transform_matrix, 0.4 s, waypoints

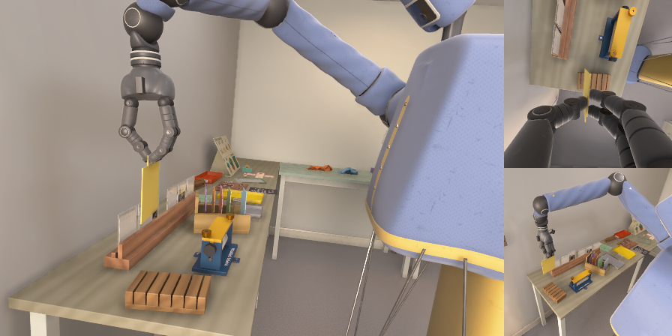R 673 301 335, -9 -2 -100, -96 -28 9, 0, tips 0 -11 176, 15 9 178, -15 9 178. Camera 299 844 428, 25 -95 -17, -96 -27 9
matrix: 0.277 -0.957 -0.090 0.673 -0.961 -0.276 -0.024 0.301 -0.002 0.093 -0.996 0.335; gripper: 0.000; thumb: 0.000 -0.011 0.176; index: 0.015 0.009 0.178; middle: -0.015 0.009 0.178

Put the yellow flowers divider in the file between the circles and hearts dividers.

matrix: 0.328 -0.939 -0.101 0.663 -0.944 -0.329 -0.008 0.161 -0.026 0.098 -0.995 0.340; thumb: 0.000 -0.001 0.171; index: 0.015 0.002 0.175; middle: -0.015 0.001 0.174
